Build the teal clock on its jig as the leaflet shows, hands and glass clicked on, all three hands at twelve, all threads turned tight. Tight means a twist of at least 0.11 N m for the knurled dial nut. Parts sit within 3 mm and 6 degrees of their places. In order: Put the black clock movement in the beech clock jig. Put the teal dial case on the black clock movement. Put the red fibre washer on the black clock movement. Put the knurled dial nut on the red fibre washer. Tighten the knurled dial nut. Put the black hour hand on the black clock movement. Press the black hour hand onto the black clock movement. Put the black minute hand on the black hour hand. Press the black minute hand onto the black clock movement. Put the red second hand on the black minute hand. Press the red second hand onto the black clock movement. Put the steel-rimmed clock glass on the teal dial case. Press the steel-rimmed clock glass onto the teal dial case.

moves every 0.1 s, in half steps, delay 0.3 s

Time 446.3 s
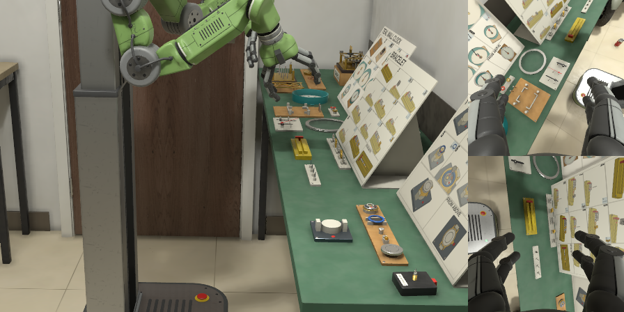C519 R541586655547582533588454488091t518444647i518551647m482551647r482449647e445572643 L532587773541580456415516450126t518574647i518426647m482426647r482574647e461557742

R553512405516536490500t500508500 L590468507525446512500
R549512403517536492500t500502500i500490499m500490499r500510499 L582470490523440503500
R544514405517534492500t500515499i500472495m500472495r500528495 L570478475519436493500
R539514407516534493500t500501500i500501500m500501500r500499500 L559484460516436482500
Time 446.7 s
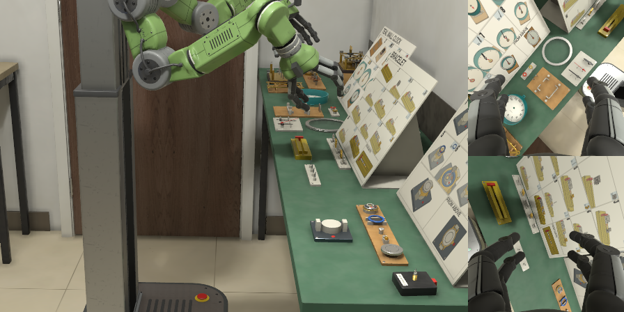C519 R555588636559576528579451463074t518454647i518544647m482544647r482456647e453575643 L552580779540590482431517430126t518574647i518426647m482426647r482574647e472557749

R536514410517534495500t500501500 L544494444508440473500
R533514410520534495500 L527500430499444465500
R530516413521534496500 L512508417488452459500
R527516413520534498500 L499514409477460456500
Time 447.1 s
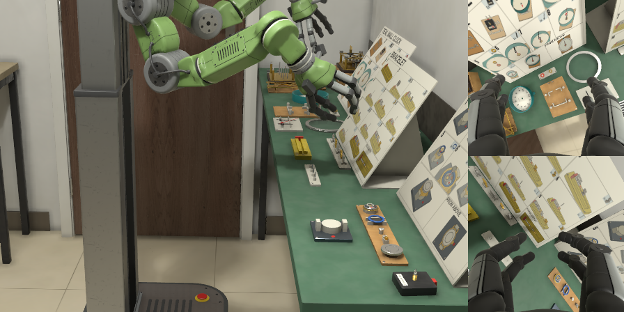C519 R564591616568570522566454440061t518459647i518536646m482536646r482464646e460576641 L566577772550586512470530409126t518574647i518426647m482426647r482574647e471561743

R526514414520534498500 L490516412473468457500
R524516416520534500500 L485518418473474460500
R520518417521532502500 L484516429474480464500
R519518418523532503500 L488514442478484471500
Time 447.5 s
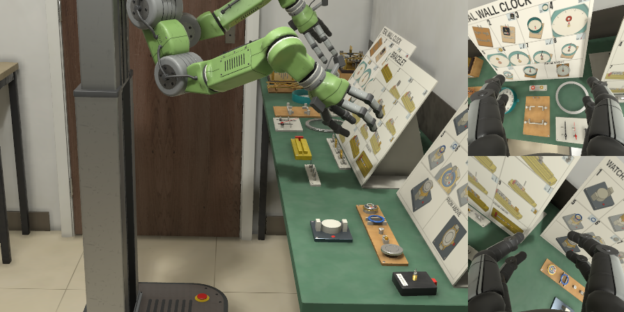C519 R571595597574565515548464420069t518458647i518543647m482543647r482457647e467576635 L568579754568571519508520402126t518574647i518426647m482426647r482574647e455567739

R517516417523534503500 L492508460485490481500
R517516417521532505500
R516516421521532505500 L499502499497500497500
R514516422521532505500
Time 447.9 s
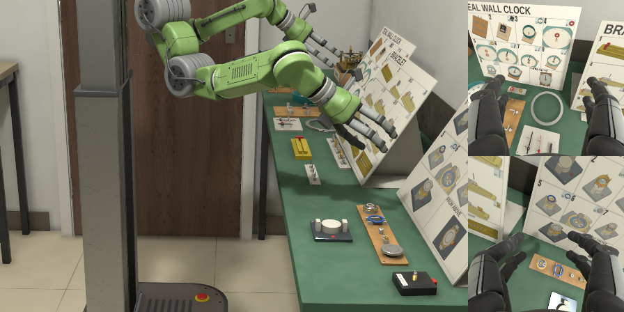C519 R575599579576565509529480406069t518458647i518543647m482543647r482457647e474574627 L566581741579558519522501402126t518574647i518426647m482426647r482574647e444568742

R513516430518528505500
R510512441516524502500
R505508462510516502500
R502500484
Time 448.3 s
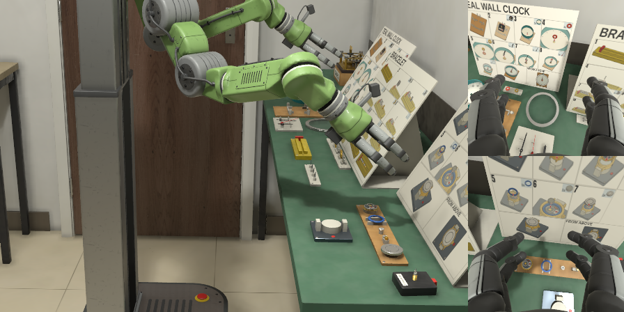C519 R578602562575567503508495400069t518458647i518543647m482543647r482457647e481571618 L566582741580558518522500402126t518574647i518426647m482426647r482574647e443569742

hold
hold
hold
R499498501
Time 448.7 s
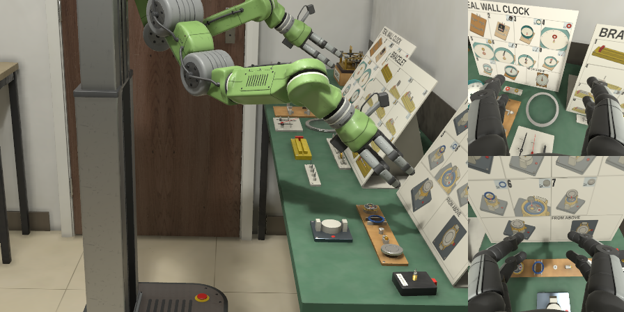C519 R579604557574567501501500400069t518458647i518543647m482543647r482457647e483570615 L566582741580558518522500402126t518574647i518426647m482426647r482574647e443568742

hold
R497496503 L496498501
R497496503
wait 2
B500499500
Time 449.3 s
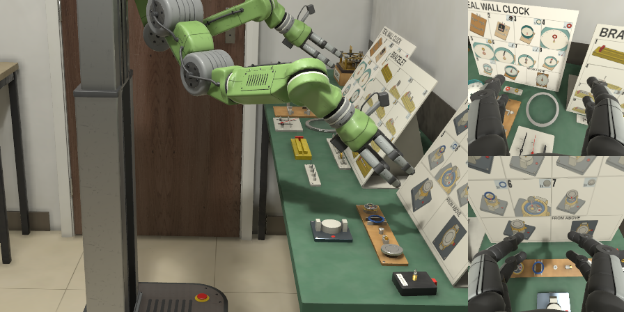C519 R579603557574567501501500400069t518458647i518543647m482543647r482457647e483570615 L566581741580558518522500402126t518574647i518426647m482426647r482574647e443568742

B500493500
B500483500
R497500497 B500471500
L497496491 B500461500
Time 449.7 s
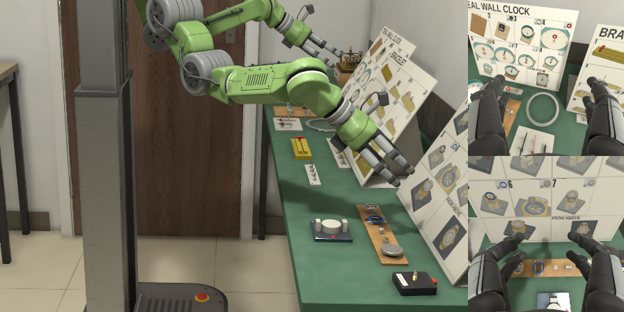C519 R579603557574567501501499400069t518458647i518543647m482543647r482457647e483570614 L566582741580558518522500402126t518574647i518426647m482426647r482574647e443568741

B499453500
B499447500
B499444500
B500443501
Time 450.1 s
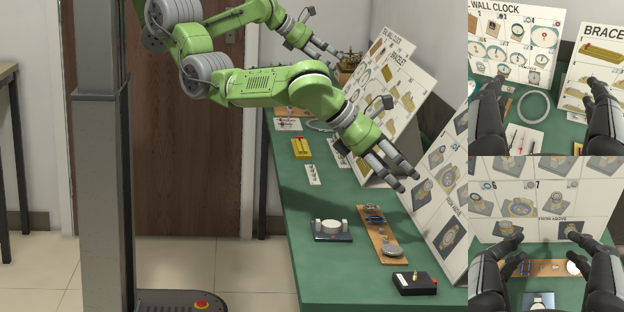C519 R579603539574567501501500400069t518458647i518543647m482543647r482457647e483570599 L566581723580558518522500402126t518574647i518426647m482426647r482574647e443568726

B500446501
B500451500
B499458500
B500467500
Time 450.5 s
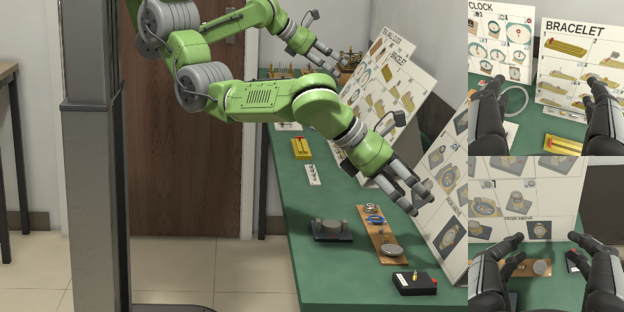C519 R580604518574567501501500400069t518458647i518543647m482543647r482457647e483570575 L565581701580557518522500403126t518574647i518426647m482426647r482574647e443568702

B500478500
B500490500
hold
hold
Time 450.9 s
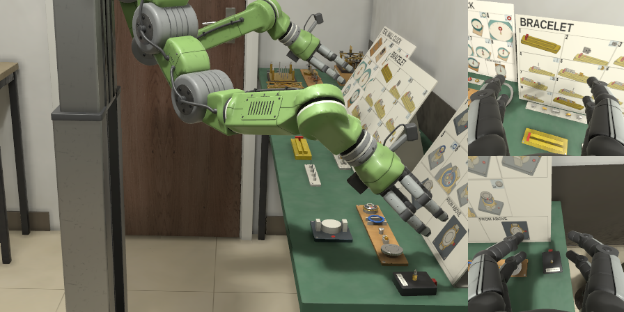C519 R580604502574567501501500400069t518458647i518543647m482543647r482457647e483570561 L566581686580557518522500402126t518574647i518426647m482426647r482574647e443568688

hold
hold
hold
hold
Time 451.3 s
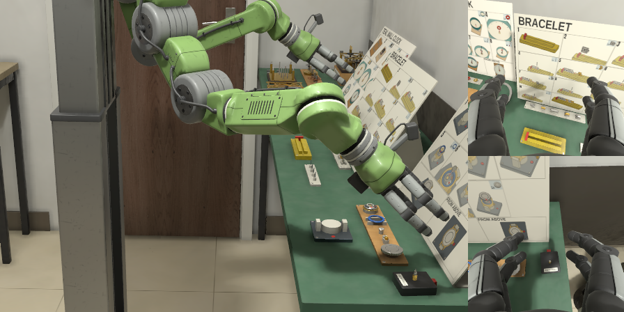C519 R580603504574567501502499400069t518458647i518543647m482543647r482457647e483570560 L566582688580558518522500403126t518574647i518426647m482426647r482574647e443568687

hold
hold
hold
hold
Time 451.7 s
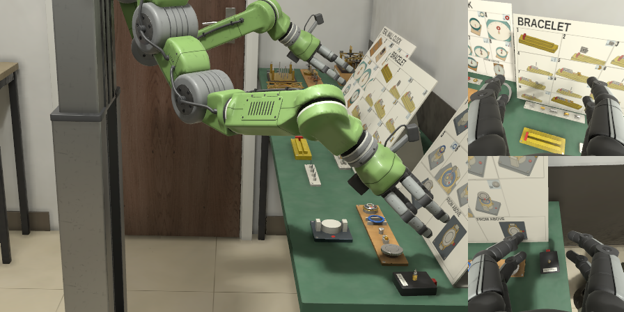C519 R580604502574567501501500400069t518458647i518543647m482543647r482457647e483570560 L566581686580558518522500403126t518574647i518426647m482426647r482574647e443568687

hold
hold
hold
hold
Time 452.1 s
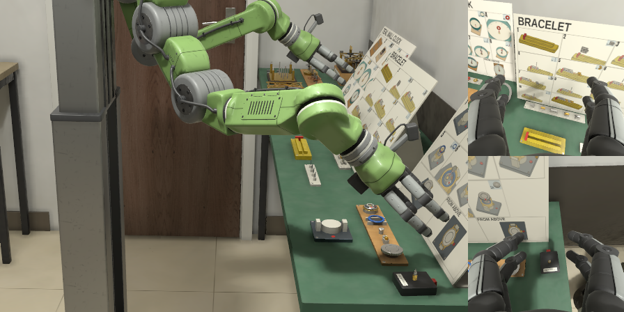C519 R580603503574567501501500400069t518458647i518543647m482543647r482457647e483570560 L566581687580558518522500403126t518574647i518426647m482426647r482574647e443568687

hold
R497518500500498500500
R497542497500496500500
R500562494500496500500
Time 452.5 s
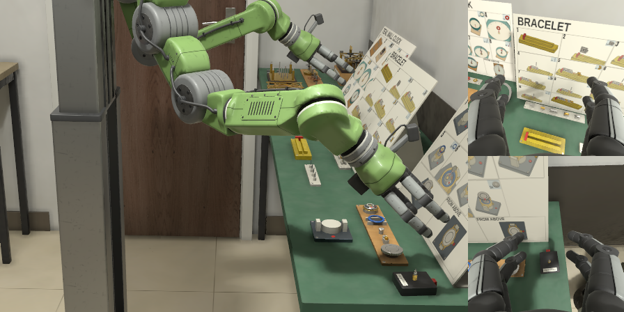C519 R580604503574567501502500400069t518458647i518543647m482543647r482457647e483570560 L566581686580558518522500403126t518574647i518426647m482426647r482574647e443568687

R499570493500496500500
R499570493500494500500
R497564494
R497554497499498499500
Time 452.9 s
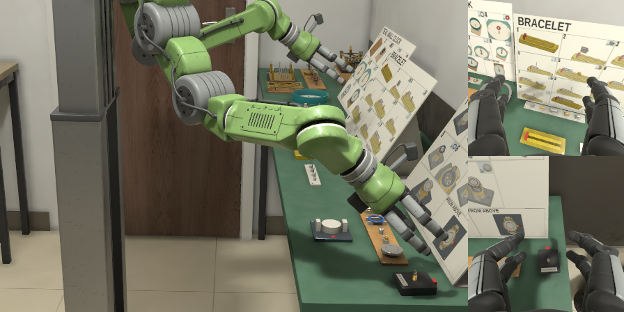C519 R580618501574567504505500400069t518458647i518543647m482543647r482457647e484571558 L566581687580558518522500402126t518574647i518426647m482426647r482574647e443568687

R497544500500498500500
R499530501
R499520501t500503500i500497500m500497500r500503500
R497512503t500508500i500492500m500492500r500508500
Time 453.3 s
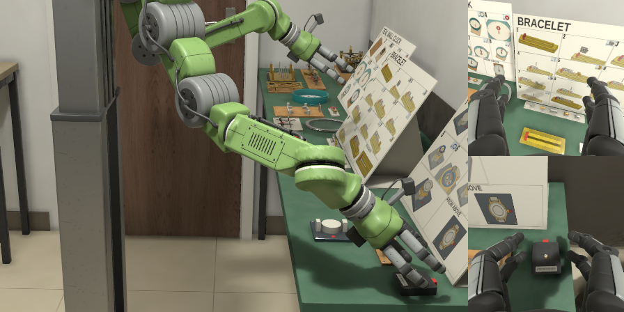C519 R580628501574567506508500400069t518458647i518543647m482543647r482457647e485571555 L566581686580558518522500402126t518574647i518426647m482426647r482574647e443568687

R499506501t500501500i500498500m500498500r500502500
Rt500511499i500484498m500484498r500516498
Rt500502500i500498500m500498500r500502500
Rt500505500i500495500m500495500r500505500
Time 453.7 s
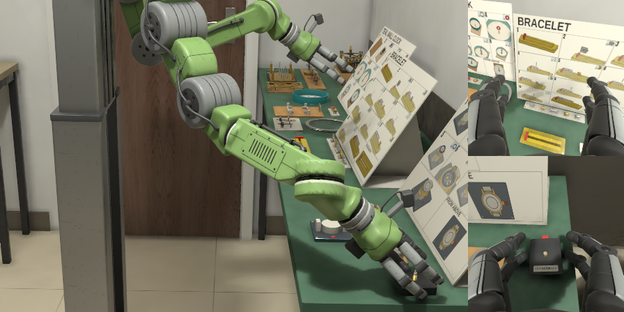C519 R580632501574567506508500400060t518463647i518538647m482538647r482462647e486571555 L566581687580558518522500403126t518574647i518426647m482426647r482574647e443568687

Rt500507499i500491499m500488498r500512498
Rt500520494i500472491m500470491r500530491
Rt500527490i500461484m500458484r500542484
Rt500495501i500508502m500498500r500502500
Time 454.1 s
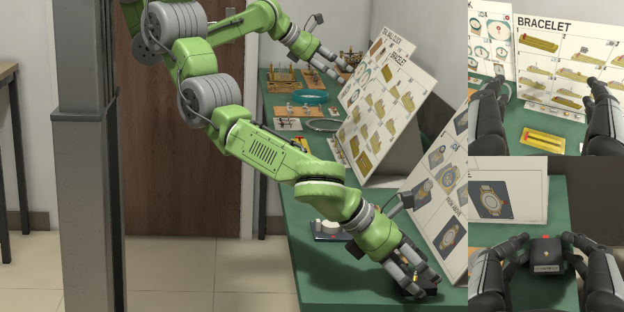C519 R580632501574567506508500400048t518468646i518532646m482534647r482466647e486571555 L566581687580558518522500403126t518574647i518426647m482426647r482574647e443568687

Rt500485505i500521507m500498501r500502501
hold
Rm500496500r500504500
R497494503m500495499r500505499
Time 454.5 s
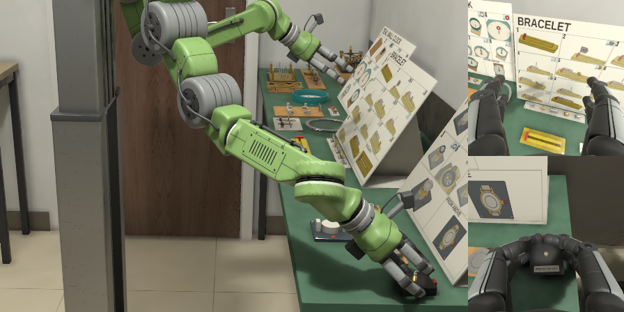C519 R580632500574567506508500400035t518473646i518524646m482534647r482465647e486571555 L566581687580558518522500403126t518574647i518426647m482426647r482574647e443568687

R497470503m500494499r500506499
R494442500r500507499
R476426501m500493499
R453426506r500508499
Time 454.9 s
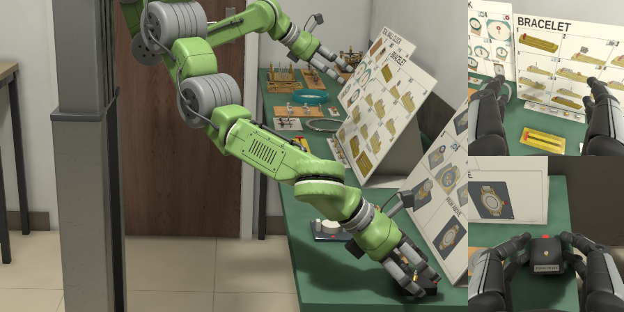C519 R580629501574567506508500400045t518469647i518531647m482534647r482466647e485571555 L566581686580558518522500403126t518574647i518426647m482426647r482574647e443568687

R437452530m500492499
R437480558r500509499
R453496587501500499500m500491499
R478498604r500509498
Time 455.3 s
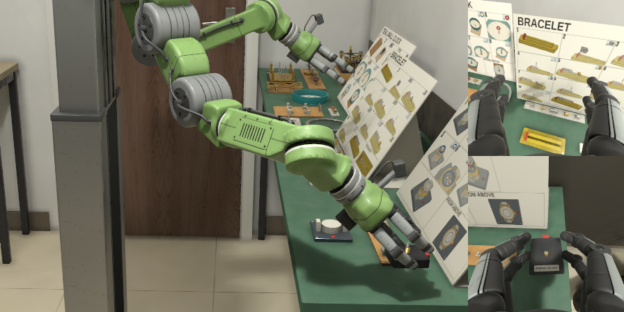C519 R572616503574567505507500400046t518469647i518531647m482534647r482466647e479572561 L566581687580558518522500403126t518574647i518426647m482426647r482574647e443568687

R492500613500502500500m500490498r500510498
R499498612m500489498
R498498610r500510498
R498498610501500499500m500488498r500511498
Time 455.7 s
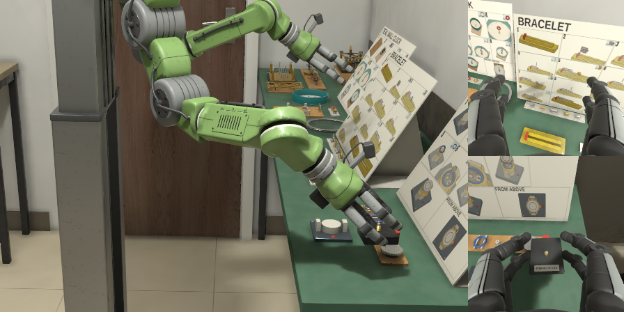C519 R566616523574567504506500400046t518469647i518531647m482534647r482466647e468576577 L566581687580558518522500403126t518574647i518426647m482426647r482574647e443568687

R496498612
R498498610m500487497
R498498610501502499500r500512497
R498498610e446498507
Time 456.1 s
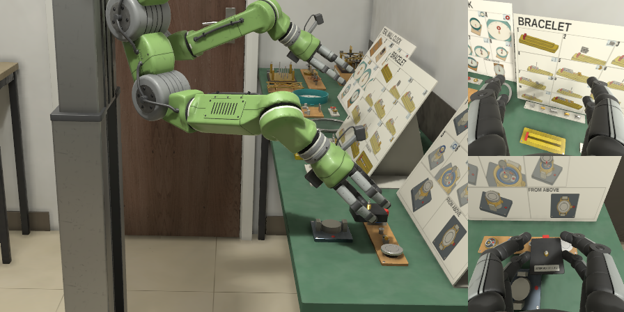C519 R566616546574567504505500400046t518469647i518531647m482534647r482467647e457576588 L566581687580558518522500403126t518574647i518426647m482426647r482574647e443568687

R498498610m500486497r500513497e453498495
R496500609500500500500r500514497e462496484
R496498609m500486497e472494474
R498500610501500499500m500485497r500515497e484496469
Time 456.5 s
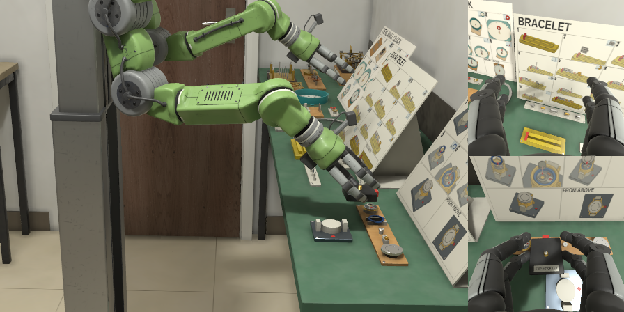C519 R566615569574567503504500400046t518469647i518531647m482533647r482466647e446576590 L565582687580558518522500403126t518574647i518426647m482426647r482574647e443569687

R499498609e501500466
R498500610r500516497e515502469
R498498610500502500500m500484497e529504475
R498498610e540506484
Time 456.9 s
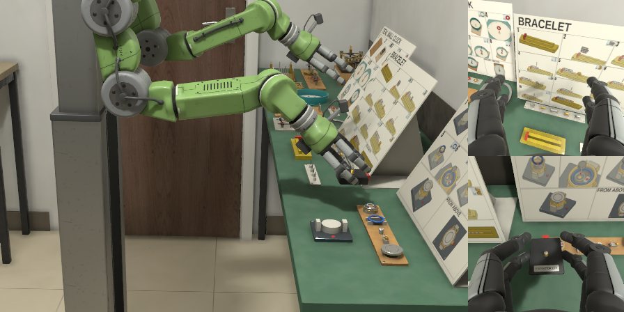C519 R565615592574567502503499400046t518469647i518531647m482533647r482466647e442575584 L565581687580558518522500403126t518574647i518426647m482426647r482574647e443569687

R499498609m500484496r500517497e547506497
R499498606503500500500m500483496e549506508
R498498596r500518496e546506517
R495498585
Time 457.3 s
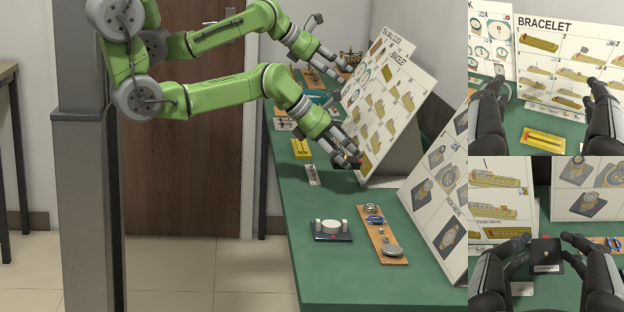C519 R565615615574567500502499400046t518469647i518531647m482533647r482466647e450576580 L565581687580558518522500403126t518574647i518426647m482426647r482574647e443569687

R497498572501500501500m500482496r500519496
R497498555
R499498531
R498498510500500500500m500481496r500520496
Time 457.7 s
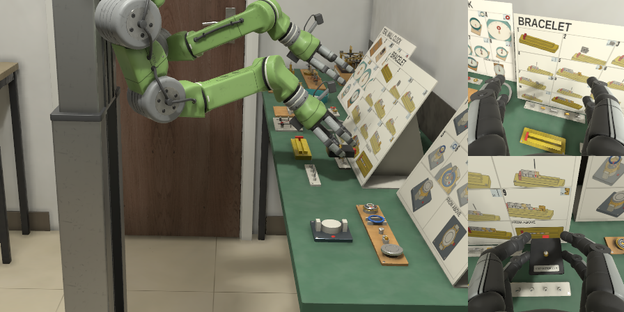C519 R565615635574567500501500400046t518469647i518531647m482533647r482466647e459577585 L566581687580558518522500403126t518574647i518426647m482426647r482574647e443569687

hold
Rr500521495
Rm500480495
hold
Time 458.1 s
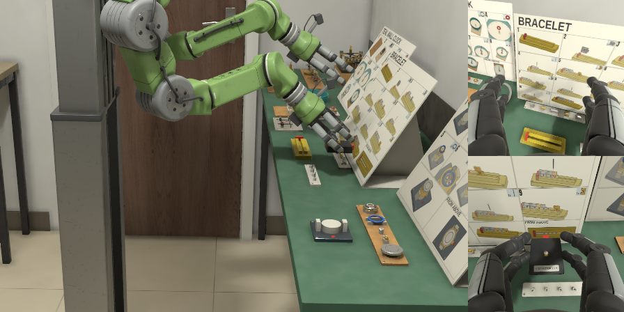C519 R565615638574567500501499400046t518469647i518531647m482533647r482467647e461577587 L566581687580558518522500403126t518574647i518426647m482426647r482574647e443569687

R499500499m500479495r500521495
Rr500522495
R497500497
Rm500478495r500522494
Rr500523494
hold
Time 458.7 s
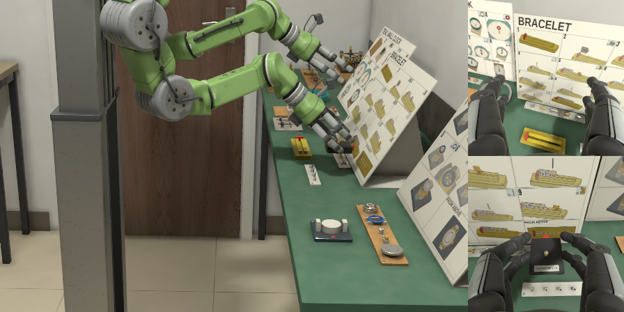C519 R565615638574567500501500400046t518469647i518531647m482533647r482467647e461577586 L566581687580558518522500403126t518574647i518426647m482426647r482574647e443569687

Rm500477494
B500501500
Rr500524494 B500503500
Rm500476494 B500505500
Rr500524493 B499506500
Rr500525493 B499508500
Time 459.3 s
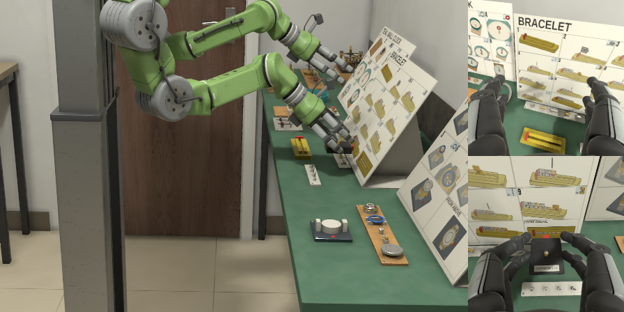C519 R565615638574567500501500400046t518469647i518531647m482533647r482467647e461577587 L566581687580558518522500403126t518574647i518426647m482426647r482574647e443569688

Rm500475494 B499509500
Rm500475493 B500510500
B500510500
Rm500474493r500526493 B499510500
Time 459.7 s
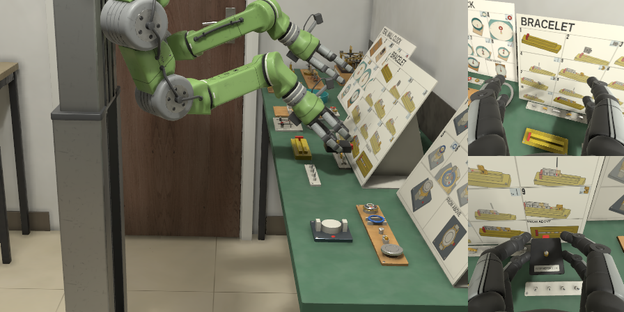C519 R565615641574567500501500400046t518469647i518531647m482533647r482467647e461577590 L565581690580558518522500403126t518574647i518426647m482426647r482574647e443569691

B499510500
R499498499r500526492 B499510500
Rm500473493 B500510500
Rr500527492 B500509500
